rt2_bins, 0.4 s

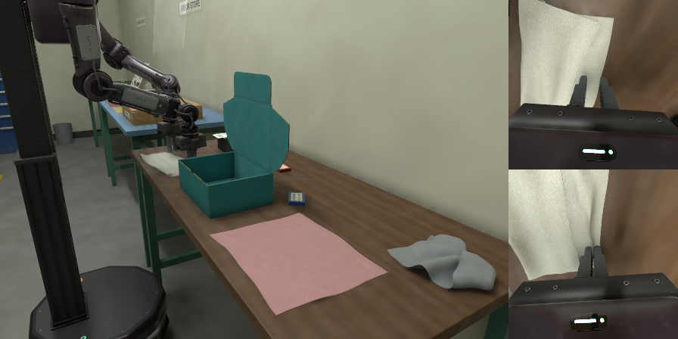R 405 -89 14, 1 0 -100, 99 14 1, 2. L 384 101 38, 0 0 -100, 93 36 0, 20. Base. Camera -9 -1341 446, 46 83 -33, 87 -49 0

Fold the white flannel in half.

0 128 128 128 128 128 128 253 126 134 129 128 128 171 188 128 128 128
